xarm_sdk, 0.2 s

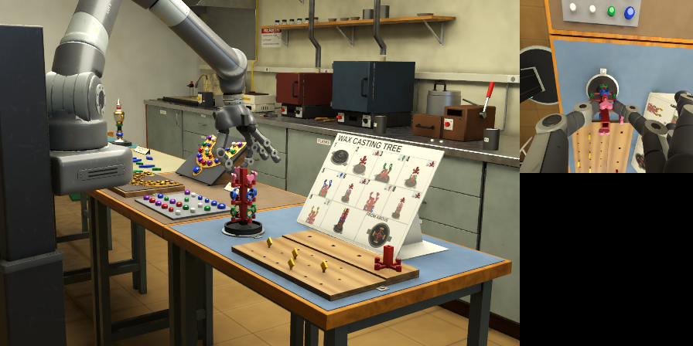R 575 22 173, 7 -2 -100, 98 -21 7, 21, tips 0 -24 175, 30 116 164, 0 20 178, -30 116 164. Base. Camera -616 -1223 480, 71 68 -19, 70 -72 1
arm.set_servo_cartesian([575.5, 22.1, 173.3, 176.0, 0.5, 77.8])
arm.set_gripper_position(116)
arm.move_thumb(0.0, -23.7, 175.4)
arm.move_index(30.3, 115.6, 164.0)
arm.move_middle(0.0, 20.3, 177.8)
arm.move_ring(-30.3, 116.1, 163.7)
base.move(0.0, 0.0, 0.0)

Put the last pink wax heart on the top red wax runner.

arm.set_servo_cartesian([575.1, 21.8, 167.6, 176.2, 0.4, 77.8])
arm.set_gripper_position(32)
arm.move_thumb(0.0, -22.1, 174.9)
arm.move_middle(0.0, 16.9, 176.9)
arm.move_ring(-30.3, 116.3, 163.6)
